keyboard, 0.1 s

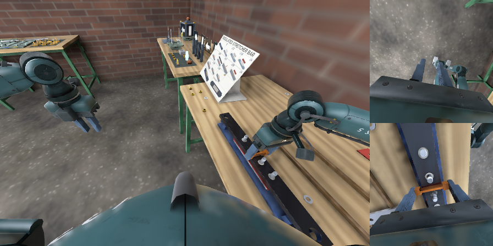R 262 389 226, -10 100 -2, -96 -10 -26, 79. L -329 325 291, 0 100 1, 100 0 5, 30. Base. Head 0 46. Camera 453, 0 72 70, 100 0 0

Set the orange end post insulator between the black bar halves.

R> a1 f1 x10
